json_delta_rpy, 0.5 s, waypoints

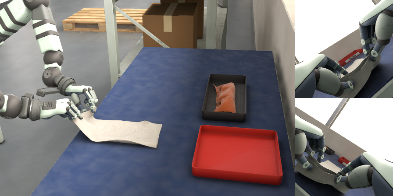R 555 -14 58, 51 42 -75, 80 7 59, 0, tips 12 32 105, 15 42 105, 5 38 53, -8 36 47. L 562 56 44, 51 -41 -75, -81 7 -59, 6, tips 13 -26 104, 13 -53 105, 5 -37 62, -8 -34 55. Base. Camera 1026 -944 606, -24 87 -43, 97 24 -4

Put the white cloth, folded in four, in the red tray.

{"right": {"position": {"x": -0.3, "y": -0.1, "z": -0.6}, "grip": 0.01, "thumb": {"thumb_x": 3.4, "thumb_y": 22.0, "thumb_z": -8.5}, "index": {"index_x": 3.2, "index_y": -19.3, "index_z": -9.2}, "middle": {"middle_x": 0.0, "middle_y": 0.0, "middle_z": -0.1}, "ring": {"ring_x": 0.0, "ring_y": -0.6, "ring_z": 0.4}}, "left": {"position": {"x": 0.4, "y": 0.3, "z": -4.1}, "thumb": {"thumb_x": 0.0, "thumb_y": -1.4, "thumb_z": 0.0}, "index": {"index_x": -0.2, "index_y": 1.1, "index_z": 0.0}, "middle": {"middle_x": 0.0, "middle_y": 0.0, "middle_z": 0.1}, "ring": {"ring_x": 0.0, "ring_y": -0.2, "ring_z": -0.5}}, "base": {"forward": 0.2, "left": -0.2, "turn_left": 0.0}}
